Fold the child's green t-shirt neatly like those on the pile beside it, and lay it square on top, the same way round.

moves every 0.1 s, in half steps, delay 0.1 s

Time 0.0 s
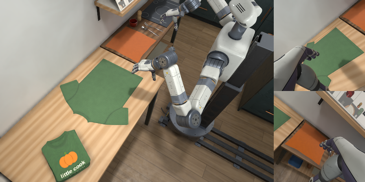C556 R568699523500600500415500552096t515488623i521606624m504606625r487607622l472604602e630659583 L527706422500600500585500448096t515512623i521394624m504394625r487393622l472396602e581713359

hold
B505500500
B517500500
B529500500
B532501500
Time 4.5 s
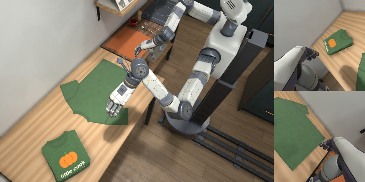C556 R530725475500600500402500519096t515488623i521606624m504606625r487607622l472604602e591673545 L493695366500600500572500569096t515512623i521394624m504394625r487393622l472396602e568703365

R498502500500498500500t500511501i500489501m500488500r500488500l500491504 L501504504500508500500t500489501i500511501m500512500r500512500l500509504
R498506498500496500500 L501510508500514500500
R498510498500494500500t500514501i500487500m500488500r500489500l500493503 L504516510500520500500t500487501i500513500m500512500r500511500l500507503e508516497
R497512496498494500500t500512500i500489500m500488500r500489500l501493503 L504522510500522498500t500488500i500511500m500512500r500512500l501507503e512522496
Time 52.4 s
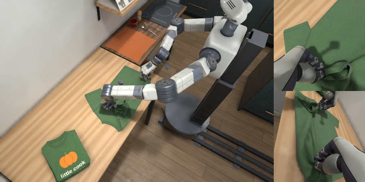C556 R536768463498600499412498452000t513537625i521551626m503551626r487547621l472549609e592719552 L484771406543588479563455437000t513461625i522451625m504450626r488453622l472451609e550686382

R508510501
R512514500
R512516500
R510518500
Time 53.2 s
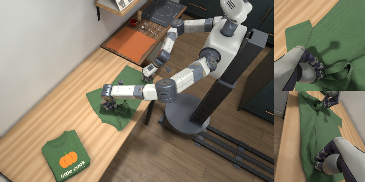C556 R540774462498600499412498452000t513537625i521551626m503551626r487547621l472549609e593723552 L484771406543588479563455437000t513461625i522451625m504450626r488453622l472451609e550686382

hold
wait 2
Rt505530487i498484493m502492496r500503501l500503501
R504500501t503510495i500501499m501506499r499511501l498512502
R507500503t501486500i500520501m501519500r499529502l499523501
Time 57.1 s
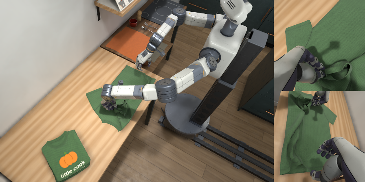C556 R532750473515599508414517452047t515516624i521578625m504578625r487578622l473580609e589700553 L484771406543588479563455437000t513461625i522451625m504450626r488453622l472451609e550686382

hold
R502508498500502502500t500511500i500489500m500489500r500489500l500489500
R505516495500504502500t500507500i500497500m500499500r500495500l500494500
R507522495498506502500t500503500i500497500m500497500r500497500l500497500
R509526492499508504500t500503500i500495500m500495500r500496500l500496500
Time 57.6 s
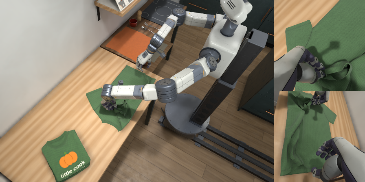C556 R533752472514599507412516454036t515522624i521573625m504574625r487572622l472574609e589701553 L484771406543588479563455437000t513461625i522451625m504450626r488453622l472451609e550686382

R509530492499510504500i500495500m500495500
R509534492499510504500i500495500m500495500
R509538492497510507500t500504499i500497499m500499499
R511538492497510507500t501513497i499492498m500496499
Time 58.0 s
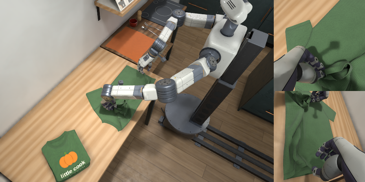C556 R535759471511599505409512461026t515526624i521567625m504568625r487567622l472569609e589704553 L484771406543588479563455437000t513461625i522451625m504450626r488453622l472451609e550686382

R509538492497510507500t500502500i500498500m500499500e504540497
R507538495499510506500t500506499i500497500m500498500e508556499
R507538495499510504500t499494502i500504501m500501501e508550497
R506536497499510504500e507542495
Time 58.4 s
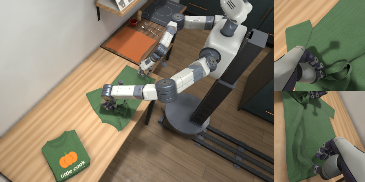C556 R536766470507600503406508466017t515532623i521563625m504566625r487567622l472569609e590711553 L484771406542588479563455437000t513461625i522451625m504450626r488453622l472451609e550686382

R504534497499510504500e510542496
R504530497497508505500e510540498
R502526500499508504500e508530499
R502522500499506504500
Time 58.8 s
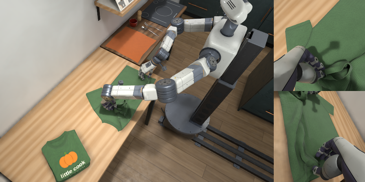C556 R537773469504600501404504473024t515527625i521566625m504567625r487567622l472569609e592721552 L484771406542588479563455437000t513461625i522451625m504450626r488453622l472451609e550686382

R500514500
hold
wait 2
R502500502t500506500i500496500m500495500r500495500l500495500
hold
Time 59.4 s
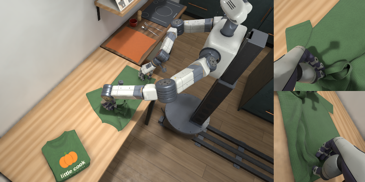C556 R537775469503600501403503474024t515527625i521566625m504567625r487567622l472569609e592722552 L484771406542588479563455437000t513461625i522451625m504450626r488453622l472451609e550686382

R502500502t500506500i500495500m500495500r500495500l500495500
R502500500t500506500i500495500m500495500r500495500l500494500
R502500500t500505500i500495500m500495500r500495500l500494500
R504500499t500506500i500495500m500494500r500495500l500494500
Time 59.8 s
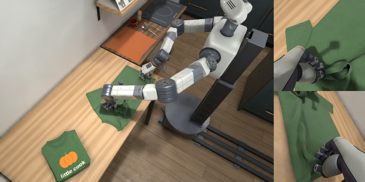C556 R537775469503600501403503474012t515534625i521561625m504561626r487561622l472563609e593722552 L484771406543588479563455437000t513461625i522451625m504450626r488453622l472451609e550686382

R504500501t500506500i500495500m500494500r500495500l500494500
Rt500506500i500495500m500494500r500495500l500494500
Rt500507500i500494500m500494500r500495500l501494500
Rt500508499i500493499m500493499r500494500l501494500
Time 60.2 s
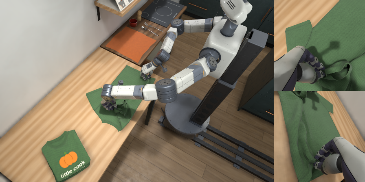C556 R538775469503600501403503474001t515539626i521556626m504554626r487554622l472554610e593722553 L484771406543588479563455437000t513461625i522451625m504450626r488453622l472451609e550686382

Rt500507499i500492498m500493499r500494500
Rt501513496i500491497m501493497
Rt502526491i499486495m501491495
Rt504537485i498481492m502488494
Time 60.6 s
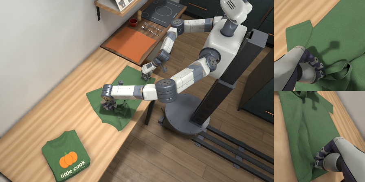C556 R538775469503600501403503474000t515539626i522553626m503551627r487548622l473549610e593722553 L484771406543588479563455437000t513461625i522451625m504450626r488453622l472451609e550686382

Rt504539483i497479491m502487493
Rt504538483
hold
hold
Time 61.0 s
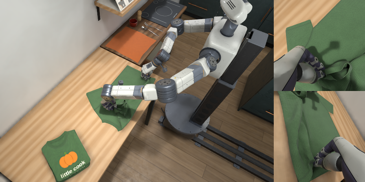C556 R538775469503600501403503474000t517540626i521553626m509552628r487547622l473549610e593722553 L484771406543588479563455437000t513461625i522451625m504450626r488453622l472451609e550686382

hold
R502494500
R502488500
R504482501
R506478501
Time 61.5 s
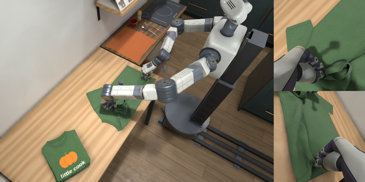C556 R538773469503600501403503474000t517540626i522553626m509552628r487547622l473549610e592722553 L484771406543588479563455437000t513461625i522451625m504450626r488453622l472451609e550686382

R509478503
R511478502
R509482503
R508484501
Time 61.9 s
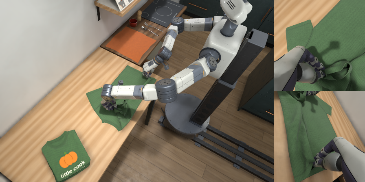C556 R540769470503600501403503474000t517540626i522553626m509552628r487547622l473549610e592719554 L484771406543588479563455437000t513461625i522451625m504450626r488453622l472451609e550686382

hold
R502498500
hold
hold
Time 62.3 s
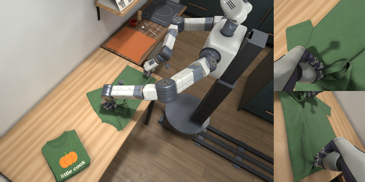C556 R541768470503600501403503474000t517540626i522553626m509552628r487547622l473549610e592718555 L484771406543588479563455437000t513461625i522451625m504450626r488453622l472451609e550686382

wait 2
R504494499 L504488499
R510490496 L508474499
R513484496 L514462498
R515484495 L517458495
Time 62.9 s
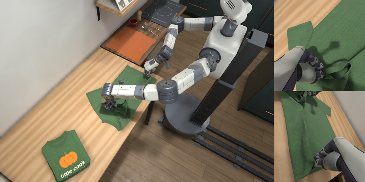C556 R543766469503600501403503474000t517540626i522553626m509552628r487547622l473549610e592718555 L485767405542588479563455437000t513461625i522451625m504450626r488453622l472451609e552685379

R517482495 L521454494
R519482495 L525454492
R523480494 L531452489
R525480494e500498500 L538450484500500500500
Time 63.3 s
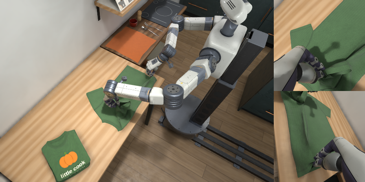C556 R547762468503600501403503474000t517540626i522553626m509552628r487547622l473549610e591716555 L490757404542588479563455437000t513461625i522451625m504450626r488453622l472451609e559689372

R527482493 L543452479
R529484491 L547456476
R530488487 L552464473
R530492485 L554470471
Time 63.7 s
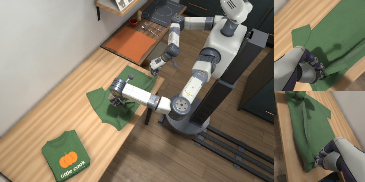C556 R552759467503600501403503474000t517540626i522553626m509552628r487547622l473549610e591716555 L498749400542589479563456437000t513461625i522451625m504450626r488453622l472451609e567701366

R530496483 L555478466
R528500483 L555482466
R526504484 L554492469e536544494
R526506484 L552498469e539530489
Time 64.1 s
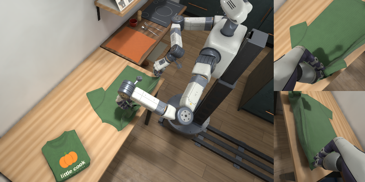C556 R558758463503600501403503474000t517540626i522553626m509552628r487547622l473549610e591715552 L511744392542589480564456437000t513461625i522451625m504450626r488453622l472451609e576721364

R522508486 L546504472e538518487
R520508488 L540504475e538512487
R517508491 L535506480e535504488
R515506491 L530506485e531500489
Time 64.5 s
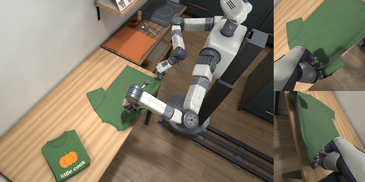C556 R562760460503600501403503474000t517540626i522553626m509552628r487547622l473549610e590717550 L519745387542588479563455437000t513461625i522451625m504450626r488453622l472451609e584724362

L517504491e519498493
R504502497
hold
hold
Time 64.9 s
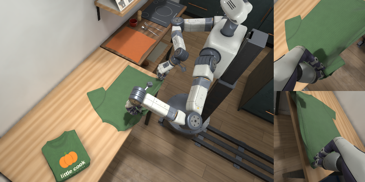C556 R564761459503600501403503474000t517540626i522553626m509552628r487547622l473549610e590717549 L522746386542588479563455437000t513461625i522451625m504450626r488453622l472451609e587724361

L500500500
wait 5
R495500505500500498500 L493498505
R491498508497500496500 L484498511e489476496
R486496513497500494500 L476496516e485464494
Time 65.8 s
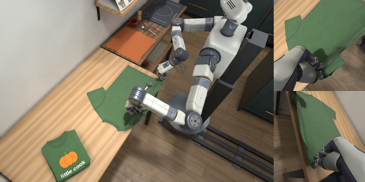C556 R563761460504600501403504474000t517540626i522553626m509552628r487547622l473549610e591717550 L521745386542588479563455437000t513461625i522451625m504450626r488453622l472451609e585722360

R484498513497500494500 L473496521e481466497
R484498513497500492500 L471498521e476474502
R482498513495500493500 L467500522e472476505
R480498515495500493500 L465504522e470470505
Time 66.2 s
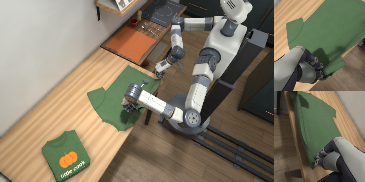C556 R561760462508600499404507474000t517540626i522553626m509552628r487547622l473549610e591717552 L516745390542588479563455437000t513461625i522451625m504450626r488453622l472451609e582717360

R479502518495500493500 L464506524
R478504516494500491500 L461512523
R476506514494500491500 L459516523
R476508514494500491500 L457522521
